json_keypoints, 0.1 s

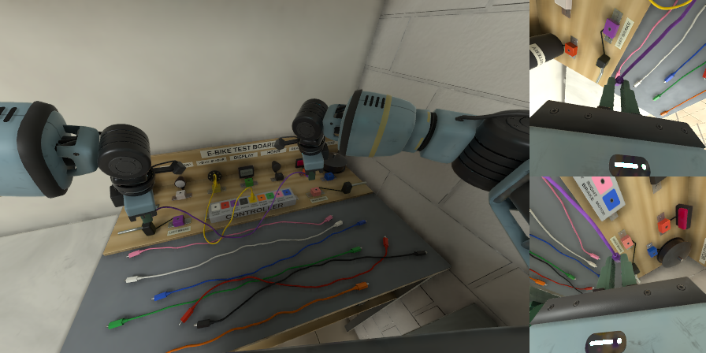R 565 -185 164, 21 -23 -95, 97 -6 23, 12. L 434 271 164, 12 29 -95, -88 -41 -24, 12. Base. Head -4 40. Camera 136 -6 522, 76 -5 -64, -7 -100 0
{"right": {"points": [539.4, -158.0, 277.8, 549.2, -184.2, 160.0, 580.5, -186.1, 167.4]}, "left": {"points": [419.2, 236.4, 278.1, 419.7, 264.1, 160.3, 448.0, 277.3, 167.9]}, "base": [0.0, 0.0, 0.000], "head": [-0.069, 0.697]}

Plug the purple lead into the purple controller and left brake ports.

{"right": {"points": [538.8, -132.9, 287.6, 555.2, -144.3, 168.9, 574.7, -147.4, 173.6]}, "left": {"points": [427.7, 249.3, 288.8, 439.0, 265.6, 170.0, 455.9, 275.7, 174.7]}, "base": [-0.1, 0.0, 0.000], "head": [-0.071, 0.695]}
